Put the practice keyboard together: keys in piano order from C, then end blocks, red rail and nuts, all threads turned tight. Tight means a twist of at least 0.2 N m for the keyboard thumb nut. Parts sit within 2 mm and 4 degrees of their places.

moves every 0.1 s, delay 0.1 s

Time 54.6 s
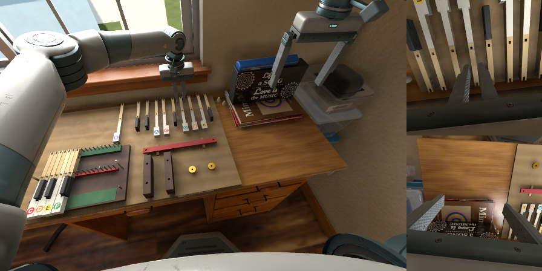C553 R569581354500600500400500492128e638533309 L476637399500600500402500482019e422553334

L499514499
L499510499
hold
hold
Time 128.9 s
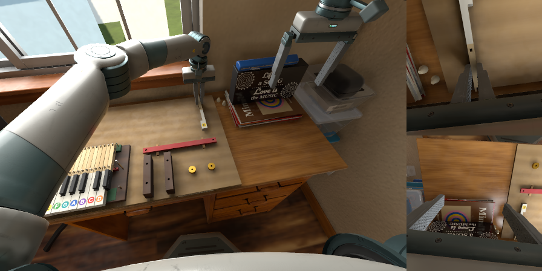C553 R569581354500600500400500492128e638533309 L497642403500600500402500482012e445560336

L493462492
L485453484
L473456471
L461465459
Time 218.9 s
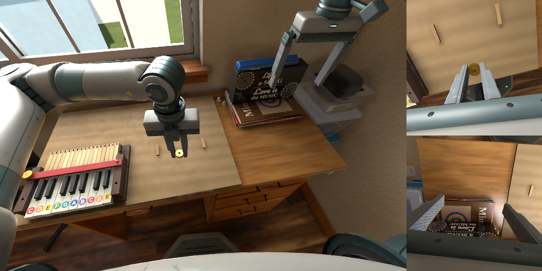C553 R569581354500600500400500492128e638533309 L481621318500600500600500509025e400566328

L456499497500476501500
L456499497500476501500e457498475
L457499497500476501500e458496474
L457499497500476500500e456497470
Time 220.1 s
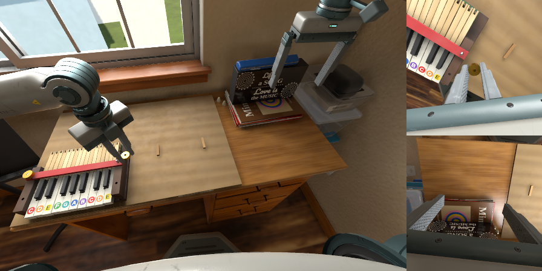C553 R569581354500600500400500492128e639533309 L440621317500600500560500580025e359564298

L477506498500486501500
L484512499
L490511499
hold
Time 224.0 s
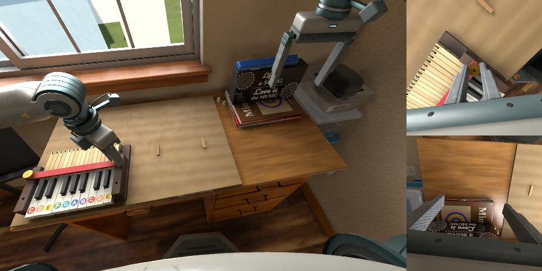C553 R569581354500600500400500492128e639533309 L431627317500600501579501438025e352566288

L500501499500575501500e500496501
L500501499500576501500
L500501499500576500500
L500501499500576500500
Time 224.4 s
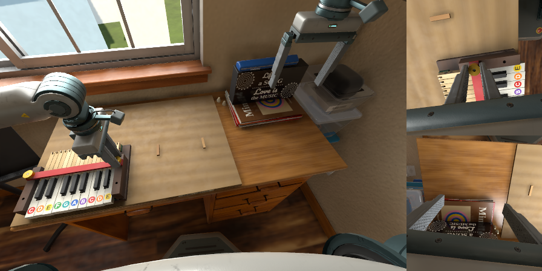C553 R569581354500600500400500492128e639533309 L431628317500600501506501400025e352565288

L500501499500576500500
L500501499500576501500e500498501
L500501499500576501500
L500501499500575501500
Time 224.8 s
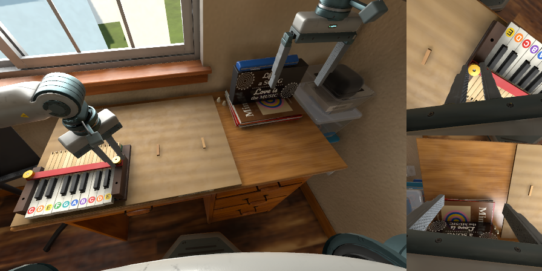C553 R569581354500600500400500492128e639533309 L431628317500600501430501429025e352565287

L500501499500575500500
L500501499500575500500e500498500
L500501499500576500500
L500501499500576501500
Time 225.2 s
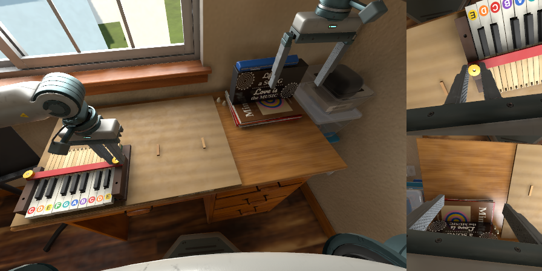C553 R569582354500600500400500492128e639533309 L431628317501600500400501505025e351564287

L500501499500576501500
L500501499500573501500e502499503
L500501499500538500500
L500501499500492500510
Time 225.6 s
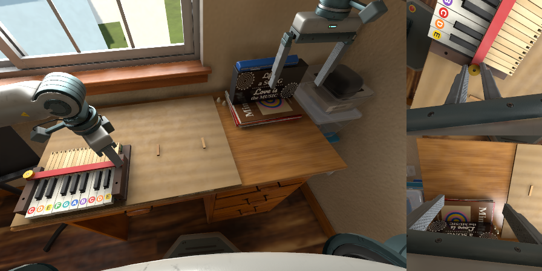C553 R569582354500600500400500492128e639533309 L431628317500600500436500576025e352564288

L500501499500453500507e501501501
L500500499500433500500
L501499499500427500500
L501499499500425500500
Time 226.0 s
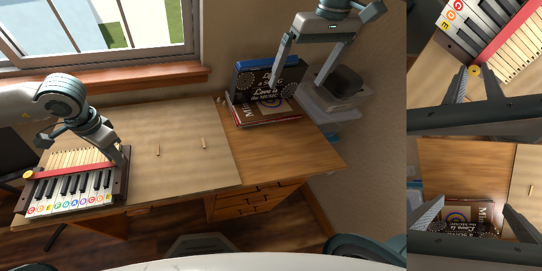C553 R569582354500600500400500492128e639533309 L431628316500600500413500550032e352564287

L500499499500424500500e501501501
L500500499500424500500
L500499499501424500500
L500500499501424500500
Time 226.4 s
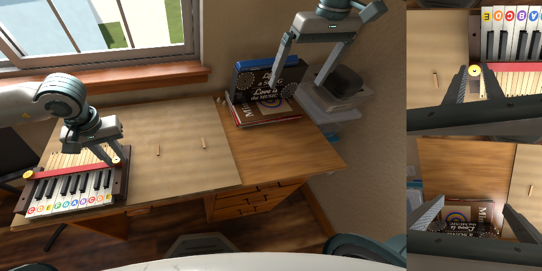C553 R569582354500600500400500492128e639533309 L431628317500600500409500458032e352564288

L500499499501424500500e499503500
L500499500500424499500
L500499500500425499500
L500499499500425499500e500501500
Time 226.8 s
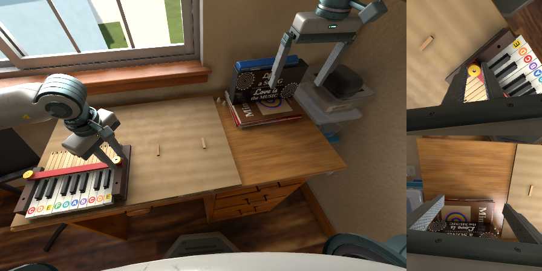C553 R569582354500600500400500492128e639533309 L432628317500600501471501404032e352565288

L500500499500425500500
L500499499500424500500
L500499499500424500500
L500499499501424500500e500501501
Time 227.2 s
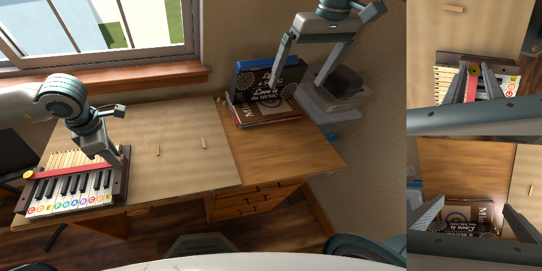C553 R569582354500600500400500492128e639533309 L431628317500600500553501415032e352566288

L500500499501424500500
L500499499501424500500
L500499499500424500500
L500499499500424499500e501502500
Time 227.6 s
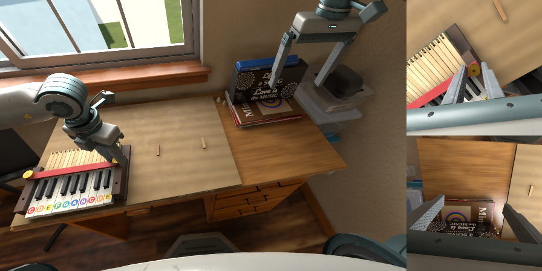C553 R569582354500600500400500492128e639533309 L431628317499600501599501484032e352567288

L500499499500425499500
L500500499500425500500
L500500499500424500500
L500500499500424500500e501502501
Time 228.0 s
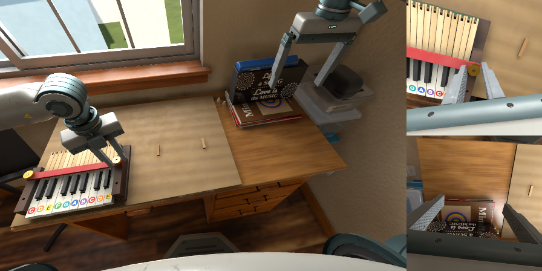C553 R569582354500600500400500492128e639533309 L431628317500600500577500563032e352568288

L500499499500424500500
L500499499500450500484
L500499499500495500500
L500499499500537500500
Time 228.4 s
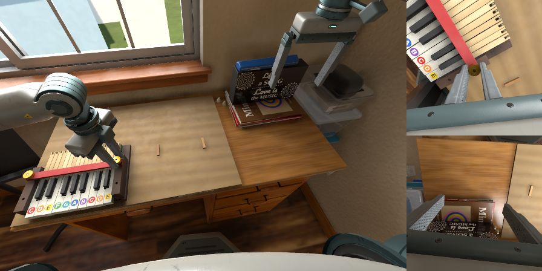C553 R569582354500600500400500492128e639533309 L431628317500600500516500599025e352568288

L500499499500563500500e502498502
L500499499500572500500
L500499499500575500500
L500499499500575500500e500496501
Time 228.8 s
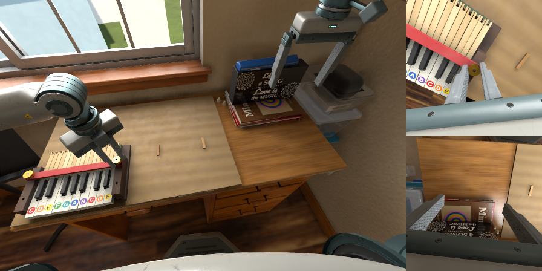C553 R569582354500600500400500492128e639533309 L431628317500600500572501569025e352568288

L500499499500576500500
L500499499500576500500
L500499499500576500500
L500500499500576500500e501496501
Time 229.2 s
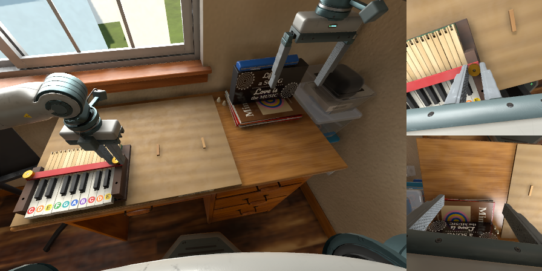C553 R569581354500600500400500492128e639533309 L431628316500600500600500491025e352567288

L500500499500576500500
L500500499500576500500
L500500499500576500500
L500500499501576500500e501498500
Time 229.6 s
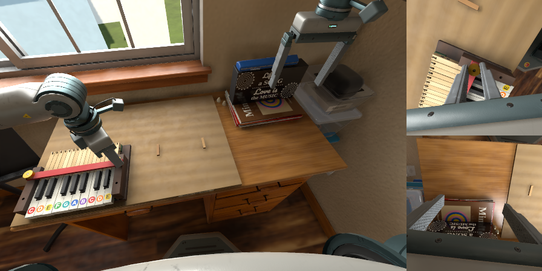C553 R569581354500600500400500492128e639533309 L431628317500600500559500419025e352566288

L501500499501576500500
L501500499501575500500
L501500499500575500500
L501500499500576501500e499498501
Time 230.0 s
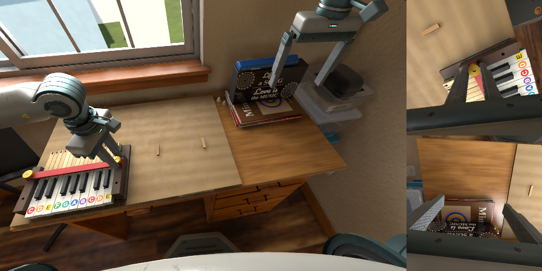C553 R569581354500600500400500492128e639533309 L431628317500600501479501402025e352565287

L501500499500566500500
L501500499500551500500
L501500499500537500500
L501500499500529500500
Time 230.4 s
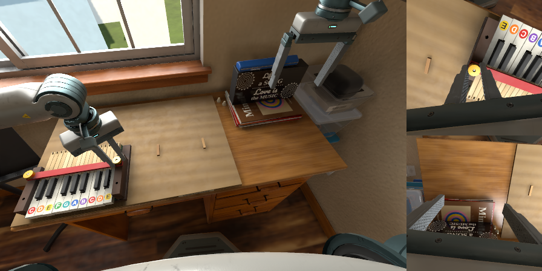C553 R569582354500600500400500492128e639533309 L431628317500600500421500439025e352565287

L501500499500526500500
L501500499500525500500
L501500499500529500500e500497501
L501500499500543500500
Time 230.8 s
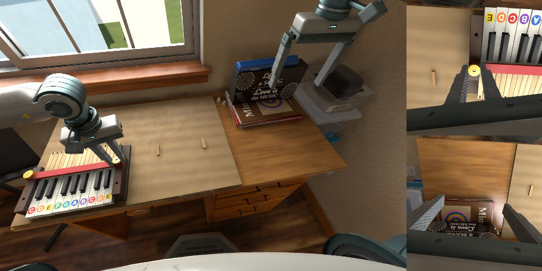C553 R569582354500600500400500492128e639533309 L432628317500600500406500466025e352565287

L501500499500558500500
L501500499500569500500
L501500499500574500500e501498502
L500500499500575500500
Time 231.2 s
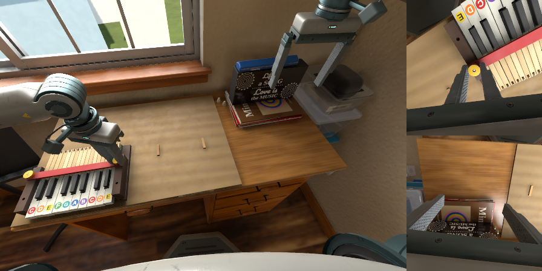C553 R569582354500600500400500492128e639533309 L431629317500600500404500528025e352564288

L500500499500573500500
L500500499500555500500
hold
L501500499501513500500
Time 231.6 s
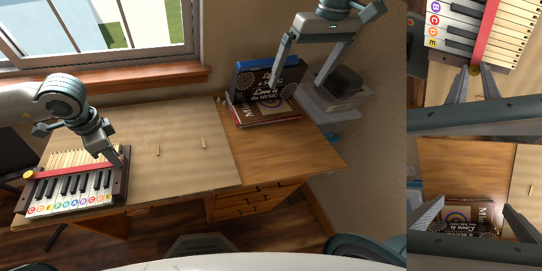C553 R569582354500600500400500492128e639533309 L431628317500600499448501585025e352564288

hold
hold
hold
L501500499500476500500
